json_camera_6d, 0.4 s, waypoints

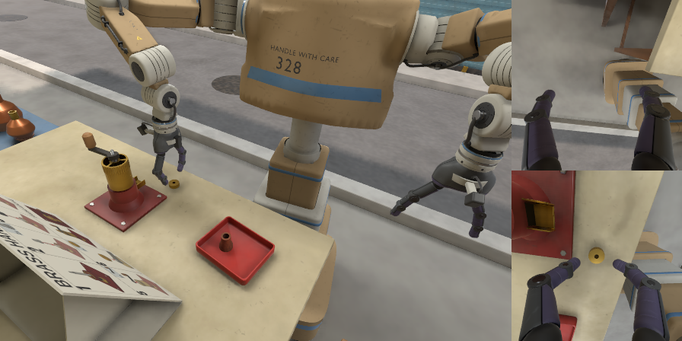R -237 9 812, -6 79 62, 41 -54 73, 50, tips 0 -34 146, 0 33 147. L 365 102 580, -6 79 61, -94 -25 23, 126, tips 0 75 146, 0 -74 147. Base. Camera 1368, 6 -79 -61
{"right": {"position": [-0.237, 0.009, 0.812], "rotation": [-0.911, -0.297, 0.286, 0.407, -0.543, 0.734], "gripper": 0.050, "thumb": [0.000, -0.034, 0.146], "index": [0.000, 0.033, 0.147]}, "left": {"position": [0.365, 0.102, 0.580], "rotation": [-0.334, 0.562, -0.757, -0.940, -0.253, 0.228], "gripper": 0.126, "thumb": [0.000, 0.075, 0.146], "index": [0.000, -0.074, 0.147]}, "base": [0.000, 0.000, 0.000]}

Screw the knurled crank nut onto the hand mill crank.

{"right": {"position": [-0.238, 0.017, 0.818], "rotation": [-0.910, -0.297, 0.290, 0.410, -0.537, 0.737], "gripper": 0.050, "thumb": [0.000, -0.033, 0.146], "index": [0.000, 0.033, 0.146]}, "left": {"position": [0.365, 0.103, 0.580], "rotation": [-0.334, 0.562, -0.757, -0.940, -0.252, 0.228], "gripper": 0.126, "thumb": [0.000, 0.075, 0.146], "index": [0.000, -0.074, 0.147]}, "base": [0.000, 0.000, 0.000]}
